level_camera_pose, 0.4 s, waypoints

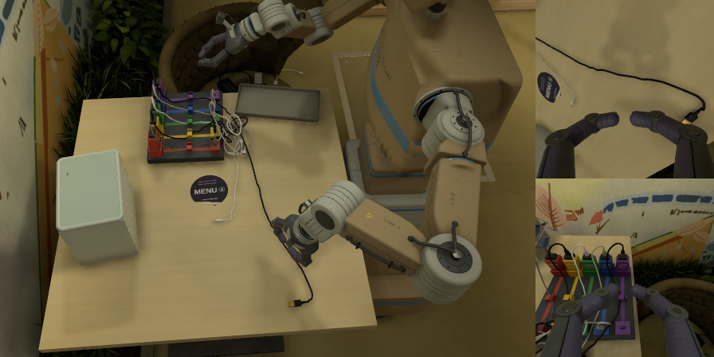R -165 943 1057, -81 59 -2, -3 0 100, 14, tips 0 -15 146, 0 15 147. L 54 1030 532, -24 94 25, 60 35 -72, 11, tips 0 14 130, 0 -14 131. Base. Camera 1124, 1 82 57, 100 -1 0
R459736514419559498497500600014t500500500i500500500 L513757383476594525560535428011t500500500i500500500 B500500500

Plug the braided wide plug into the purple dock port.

R459736514419559498497500600013 L521765365497600509530510405012
